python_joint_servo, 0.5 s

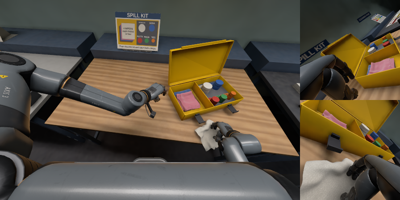R joints -46 26 3 130 13 -48 21, 317 -406 20, 1 -1 -100, 97 -25 1, 44, tips 16 17 124, 26 77 125, 6 77 125, -13 40 67. L joints 82 55 -112 126 -17 -45 113, 472 -61 192, 34 -28 -90, -67 59 -44, 24, tips 17 -27 124, 25 -66 125, 6 -67 124, -13 -40 66. Torso joints 711. Base. Head 0 55. Camera 122 0 655, 57 0 -82, 0 -100 0
right.servo_j([-0.798, 0.452, 0.061, 2.272, 0.228, -0.841, 0.363])
right.gripper.move(0.044)
right.move_thumb(0.016, 0.017, 0.124)
right.move_index(0.026, 0.077, 0.125)
right.move_middle(0.006, 0.077, 0.125)
right.move_ring(-0.013, 0.040, 0.067)
left.servo_j([1.439, 0.953, -1.960, 2.195, -0.302, -0.790, 1.969])
left.gripper.move(0.024)
left.move_thumb(0.017, -0.027, 0.124)
left.move_index(0.025, -0.066, 0.125)
left.move_middle(0.006, -0.067, 0.124)
left.move_ring(-0.013, -0.040, 0.066)
torso.move(0.711)
base.move(0.000, 0.000, 0.000)
head.move(0.001, 0.961)

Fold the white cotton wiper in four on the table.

right.servo_j([-0.804, 0.350, 0.039, 2.283, 0.098, -0.874, 0.435])
right.gripper.move(0.043)
right.move_thumb(0.017, 0.016, 0.124)
right.move_index(0.026, 0.076, 0.125)
